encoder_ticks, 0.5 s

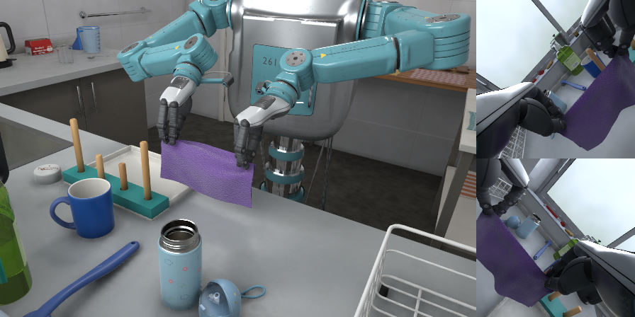R joints 63 35 -64 119 16 -88 64, 545 -130 148, 29 -4 -96, 96 4 29, 0, tips 16 35 125, 22 50 126, 5 50 126. L joints 99 29 -106 108 30 -60 83, 571 53 145, 28 -5 -96, -91 30 -28, 0, tips 15 -35 125, 21 -49 125, 5 -51 125. Torso joints 299. Base. Camera 1188 282 479, -83 -33 -45, -38 92 4
2761,2449,1319,3400,2227,1051,2778,0,16,35,125,22,50,126,5,50,126,3172,2383,845,3274,2393,1368,2994,0,15,-35,125,21,-49,125,5,-51,125,299,0,0,2048

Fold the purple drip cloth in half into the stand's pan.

2701,2696,1383,3479,2273,1223,2759,0,18,65,112,19,31,116,5,41,121,3151,2167,868,3156,2365,1277,3052,0,18,-66,112,19,-31,116,5,-42,121,298,0,0,2048
